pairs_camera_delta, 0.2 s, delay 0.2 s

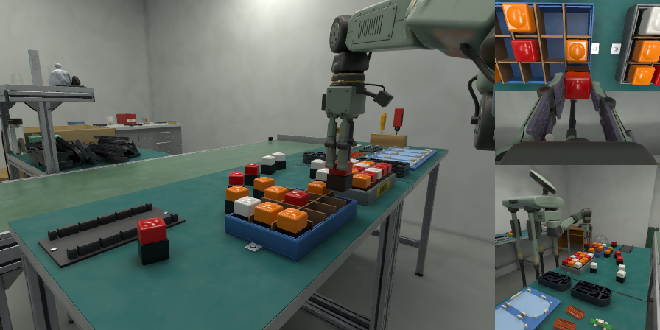R 201 -13 601, -1 97 22, 65 -16 74, 38. Base. Camera 241, 0 -98 -21

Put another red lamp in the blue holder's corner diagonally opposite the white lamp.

position x=+0 y=+9 z=+2 rotation rx=+0.0 ry=-0.1 rz=+0.1 grip=-38 | base forward=+0 left=+0 turn_left=+0.0
